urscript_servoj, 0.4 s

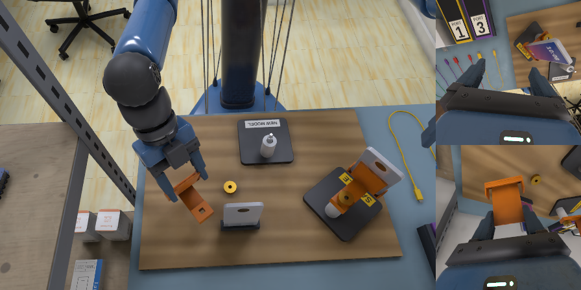R joints 3 18 86 15 -84 -38, 621 -184 984, 34 25 -91, -59 81 0, 59. L joints 6 32 86 2 -112 154, 622 269 1086, 10 -2 -99, -35 -93 -2, 94. Torso joints 816. Base. Camera 838 -128 1509, -49 1 -87, 5 100 -1
servoj([0.0491, 0.3200, 1.4933, 0.2667, -1.4731, -0.6551]) # right
rq_move(95) # right
servoj([0.1114, 0.5609, 1.4968, 0.0350, -1.9563, 2.6818]) # left
rq_move(0) # left
set_torso([0.816])
set_base([0.000, 0.000, 0.0000])

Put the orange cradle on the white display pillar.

servoj([-0.1246, 0.1987, 1.8058, 0.1224, -1.6073, -0.2727]) # right
rq_move(117) # right
servoj([0.1113, 0.5604, 1.4982, 0.0349, -1.9566, 2.6819]) # left
set_base([0.000, 0.000, -0.0003])
